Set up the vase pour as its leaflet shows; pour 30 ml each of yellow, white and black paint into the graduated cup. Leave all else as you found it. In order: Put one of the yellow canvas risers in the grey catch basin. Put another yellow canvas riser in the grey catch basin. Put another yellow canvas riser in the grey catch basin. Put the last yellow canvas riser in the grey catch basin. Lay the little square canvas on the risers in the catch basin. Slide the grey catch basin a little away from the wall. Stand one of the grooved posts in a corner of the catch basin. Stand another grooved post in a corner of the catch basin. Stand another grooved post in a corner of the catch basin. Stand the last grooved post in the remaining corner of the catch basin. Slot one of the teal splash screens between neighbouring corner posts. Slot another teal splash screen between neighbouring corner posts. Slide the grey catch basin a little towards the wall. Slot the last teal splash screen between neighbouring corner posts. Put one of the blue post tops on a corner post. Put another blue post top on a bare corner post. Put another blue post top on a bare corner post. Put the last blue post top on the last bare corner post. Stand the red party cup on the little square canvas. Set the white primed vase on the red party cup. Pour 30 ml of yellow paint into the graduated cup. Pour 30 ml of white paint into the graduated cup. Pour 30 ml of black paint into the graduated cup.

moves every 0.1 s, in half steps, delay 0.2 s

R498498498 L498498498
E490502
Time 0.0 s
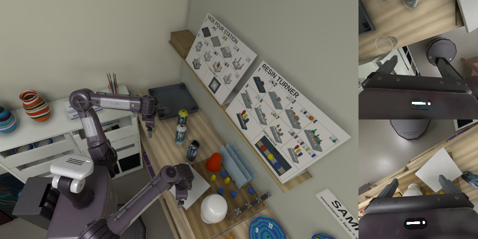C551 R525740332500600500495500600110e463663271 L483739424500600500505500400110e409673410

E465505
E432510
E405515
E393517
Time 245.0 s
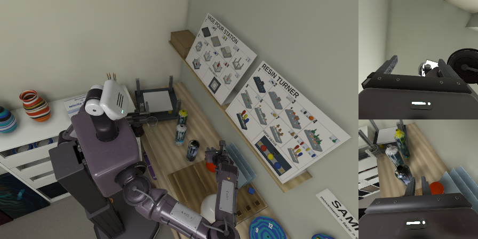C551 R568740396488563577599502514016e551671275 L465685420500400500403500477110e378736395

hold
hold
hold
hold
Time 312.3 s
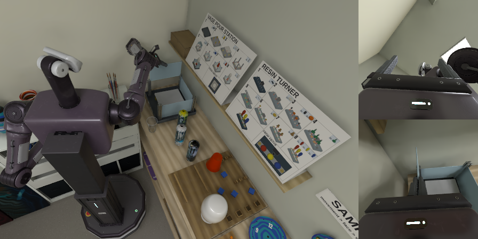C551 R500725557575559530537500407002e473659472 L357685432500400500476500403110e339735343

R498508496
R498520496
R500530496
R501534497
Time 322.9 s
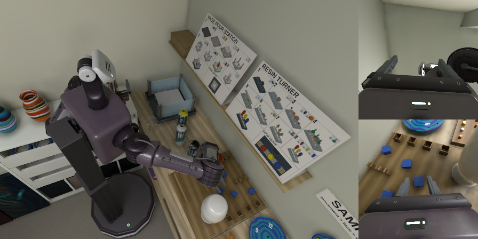C551 R592783356555571456438500422046e549682334 L435685456500400500410500457110e355735414

hold
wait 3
R499514496
R502530492
R502534494500498500500e498524499
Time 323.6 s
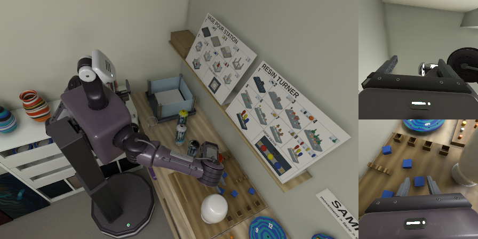C551 R592784356555571456438500422046e549682335 L435685456500400500410500457110e355735414

R499528498
R496514499
hold
R496498501
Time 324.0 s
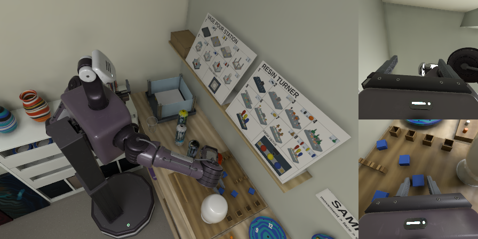C551 R593791355556571456438500421046e549686335 L435685456500400500410500457110e355735414

R496498499500500500460
R498498499500500500460
R498498499500500500460
hold
R498498501500500500460
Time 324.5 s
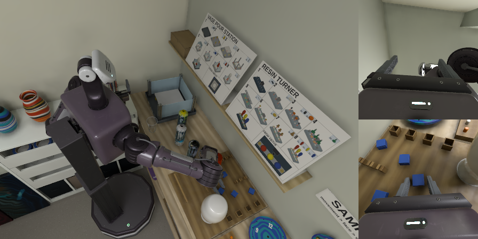C551 R593791355556571456438500421046e549686335 L435685456500400500410500457110e355735414

R498498501500500500469
hold
R496498499
hold
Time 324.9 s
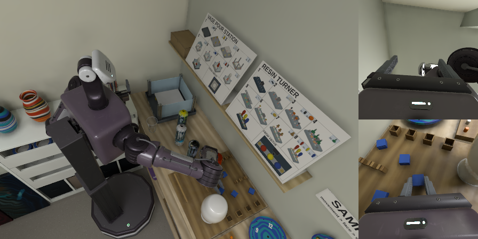C551 R593791355555571456438500421030e549686336 L435685456500400500410500457110e355735414

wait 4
R498482499
R497464503
R494452513501498502500
R489444526503494505500
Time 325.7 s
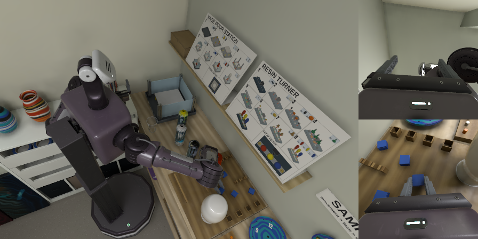C551 R593788355555571456438500421030e549685335 L435685456500400500410500457110e355735414

R481428545504490507500
R476416562504486509500e501464502
R475418568504486509500e507440527
R473426565504488509500e508430540
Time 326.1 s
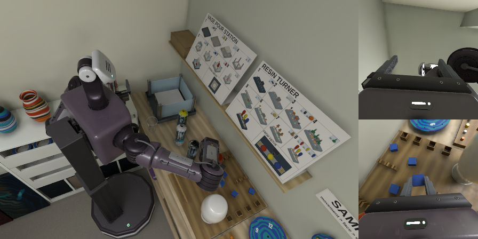C551 R590775363554575462443499418030e548681330 L435685456500400500410500457110e355735414

R472430571505490505500e504424551
R465434582504488501500e502424567
R458440590505488497500e497428584
R454446597505492495500e491436599
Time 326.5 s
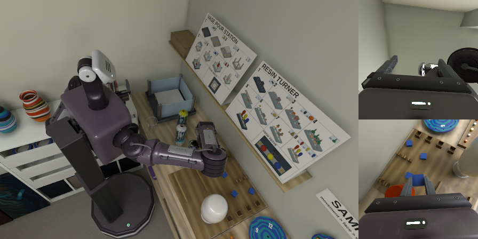C551 R584759379554579470452500412030e549666338 L435685456500400500410500457110e355735414

R450444596504496493500e479432606
R447438587502500494500e462426608
R444428574499506498500e445420601
R441418562496514499500e431420591
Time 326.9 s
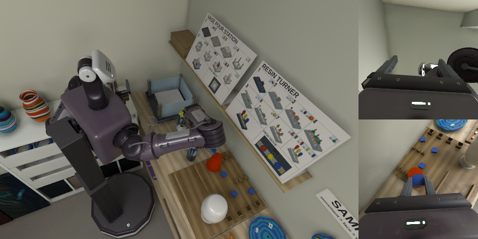C551 R574746400559577475456504410030e547650358 L435685456500400500410500457110e355735414

R446420551494516500500e427430577
R454430539494516500500e429444559
R463446527496512501500e438456543
R474462518498508501500e450468530
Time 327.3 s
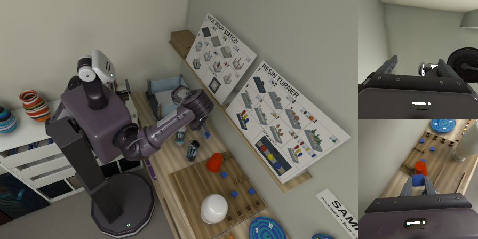C551 R562729413557575467448502415030e533633378 L434685456500400500410500457110e354735414

R487478509498506501500e467482520
R495492503e487494509
Re498500501
hold
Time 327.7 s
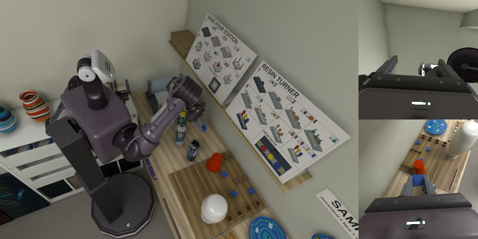C551 R558722417554575462443499418030e521626385 L434685456500400500410500457110e355735414

hold
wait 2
R499500496
hold
hold
